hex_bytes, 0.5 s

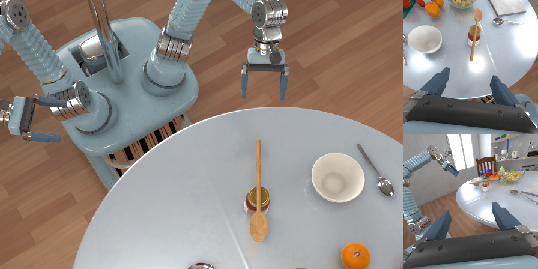R -395 1328 673, 98 18 -6, -5 -1 -100, 94. L 159 1322 751, -3 78 -62, -100 0 5, 94. Camera 1540, -1 90 43, 100 1 0

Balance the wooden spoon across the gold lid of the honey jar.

done
